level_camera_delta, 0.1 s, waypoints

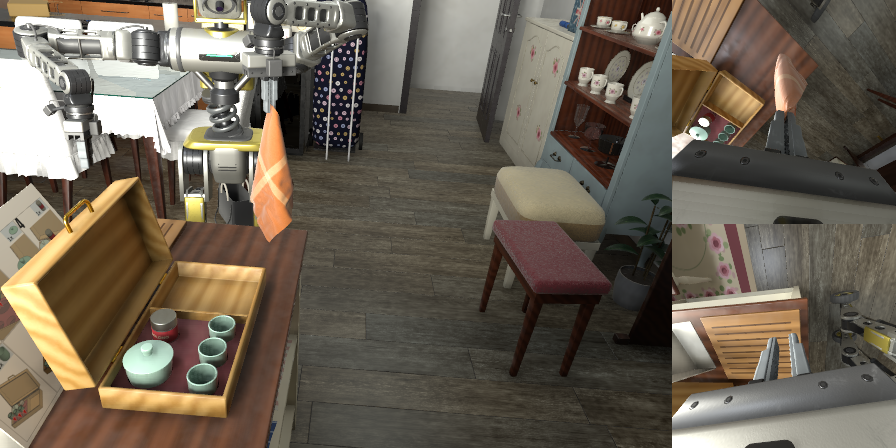R -633 544 1250, 0 99 -10, -7 10 99, 16. L -134 334 1148, 1 100 -1, 91 -1 42, 3. Base. Camera 726, 3 48 87, 100 -6 0

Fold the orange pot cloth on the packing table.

R500500501499500500500 L501500497497462498503 B500500500
